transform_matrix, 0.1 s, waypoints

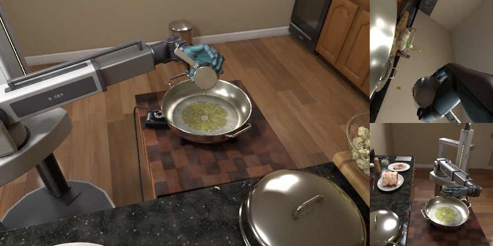R 583 429 225, 51 -86 -7, 79 43 44, 73, tips 16 2 123, 21 91 122, 4 88 123, -12 84 120, -28 84 106. Camera 918 -265 737, -37 62 -69, 86 52 0
matrix: 0.344 0.788 0.510 0.583 0.280 0.433 -0.857 0.429 -0.896 0.438 -0.071 0.225; gripper: 0.073; thumb: 0.016 0.002 0.123; index: 0.021 0.091 0.122; middle: 0.004 0.088 0.123; ring: -0.012 0.084 0.120; little: -0.028 0.084 0.106

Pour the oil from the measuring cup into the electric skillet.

matrix: 0.352 0.781 0.516 0.583 0.247 0.454 -0.856 0.430 -0.903 0.429 -0.033 0.229; gripper: 0.058; thumb: 0.017 0.026 0.121; index: 0.020 0.072 0.123
